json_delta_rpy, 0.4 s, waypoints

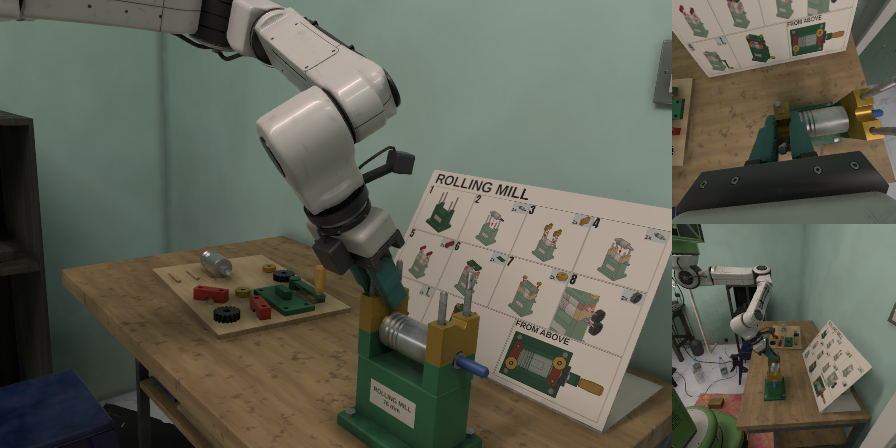R 210 -495 167, 19 -54 -82, -94 -33 1, 20. Base. Camera -355 -210 393, 91 -35 -23, -35 -93 4

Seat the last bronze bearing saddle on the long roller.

{"arm": {"position": {"x": 0.4, "y": -0.2, "z": 0.4}, "rotation": {"roll": 0.1, "pitch": 0.0, "yaw": 0.0}, "grip": 0.38}, "base": {"forward": -0.1, "left": 0.0, "turn_left": 0.0}}
